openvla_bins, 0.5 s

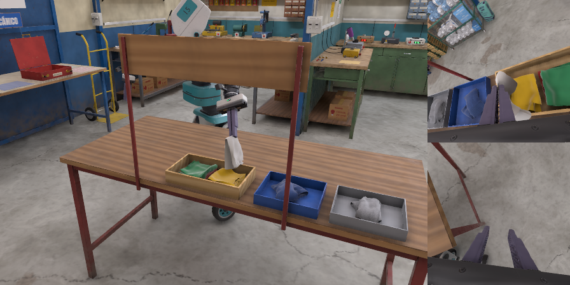R -605 -302 2331, -14 96 23, -55 -27 79, 44. L 81 -32 1394, 2 94 -35, -84 21 51, 4. Base. Camera 1523, 0 -92 -39

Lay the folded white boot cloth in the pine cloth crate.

128 128 128 128 128 128 87 135 146 102 123 131 123 11 128 128 128
